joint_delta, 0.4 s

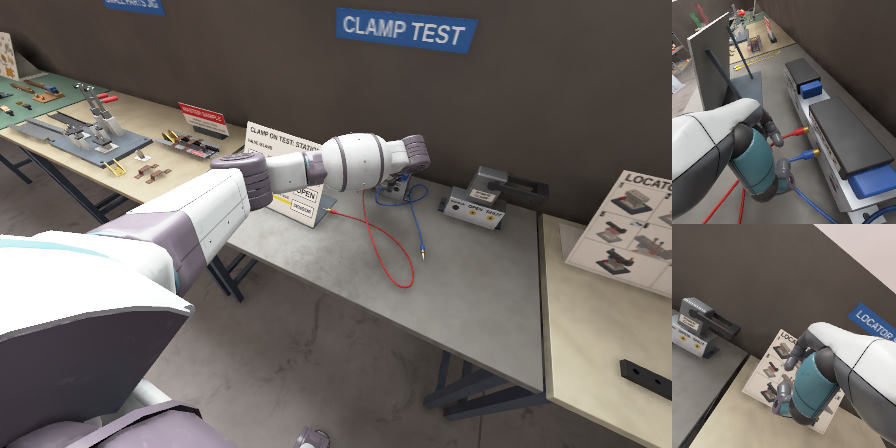R joints 26 51 5 117 44 -75 18, 662 -456 309, 29 0 -96, 96 0 29, 11, tips 24 36 134, 26 81 135, 9 55 93. L joints 73 29 -75 79 36 -103 144, 806 210 79, 29 -8 -95, 6 -99 10, 11, tips 24 -36 133, 26 -81 135, 9 -55 92. Torso joints 561. Base. Head 26 49. Camera 109 35 678, 59 29 -75, 44 -90 0

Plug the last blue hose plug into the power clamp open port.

R501501500502500499501500t500499500i500500500m500500500 L501501502503503495498499t500500500i500500500m500500500
